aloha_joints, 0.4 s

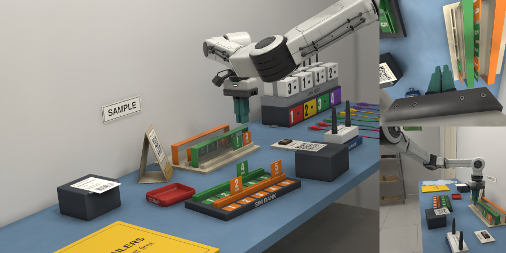R joints -66 65 88 91 -65 -93 57, 788 131 137, -1 0 -100, 99 16 -1, 7. Torso joints 519. Base. Camera -553 1436 607, 75 -61 -25, -65 -76 -8
[-1.153, 1.130, 1.533, 1.587, -1.134, -1.621, 0.998, 0.08, 0.519, 0.000, 0.000, 0.000]

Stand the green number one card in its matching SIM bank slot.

[-0.957, 1.115, 1.494, 1.341, -1.114, -1.538, 1.023, 0.09, 0.519, 0.000, 0.000, 0.000]
